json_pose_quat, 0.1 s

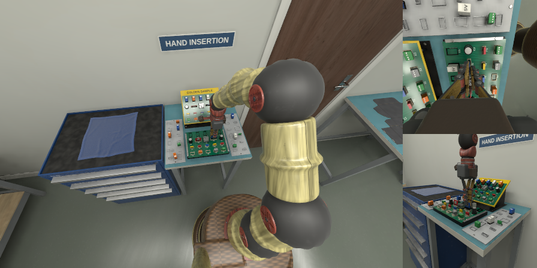R 525 73 71, 1 0 -100, -100 -6 -1, 3. Camera 47 187 821, 55 -4 -84, -8 -100 0
{"arm": {"position": [0.525, 0.073, 0.071], "rotation": [0.003, -0.727, 0.686, -0.001], "gripper": 0.003}}

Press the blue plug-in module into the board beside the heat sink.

{"arm": {"position": [0.525, 0.073, 0.064], "gripper": 0.000}}
